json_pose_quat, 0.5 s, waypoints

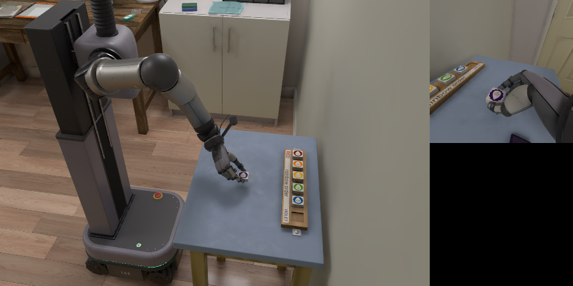R 516 -230 43, 73 1 -68, 1 -100 -1, 18, tips 13 18 104, 13 60 105, 5 37 58, -8 34 52. Base. Camera 581 -1036 851, -14 75 -64, 98 17 -1
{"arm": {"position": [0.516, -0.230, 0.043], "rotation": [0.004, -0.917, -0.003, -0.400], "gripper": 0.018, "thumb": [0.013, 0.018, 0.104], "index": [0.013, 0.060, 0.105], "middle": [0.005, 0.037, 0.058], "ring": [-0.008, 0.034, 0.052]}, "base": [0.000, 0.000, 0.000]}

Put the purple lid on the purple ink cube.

{"arm": {"position": [0.446, -0.182, 0.038], "rotation": [0.008, -0.917, -0.010, -0.400], "gripper": 0.003, "thumb": [0.014, 0.022, 0.104], "index": [0.013, 0.056, 0.105], "middle": [0.005, 0.037, 0.057], "ring": [-0.008, 0.034, 0.051]}}
